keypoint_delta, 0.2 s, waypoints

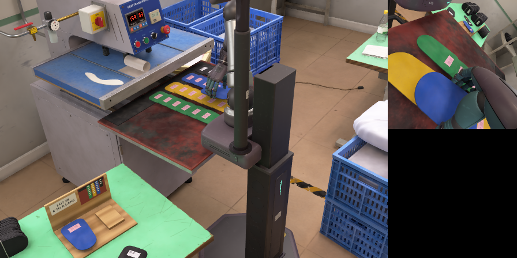R 69 1093 1851, -7 100 3, -58 -2 -81, 89, tips 15 -8 124, 21 95 125, 4 96 125, -12 94 121, -28 91 109. Base. Camera 1296, -3 58 82, 100 5 0

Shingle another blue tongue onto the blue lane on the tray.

R560507541492499488510500512t500508501i500495501m500498500r500499500l500500500 B500500500
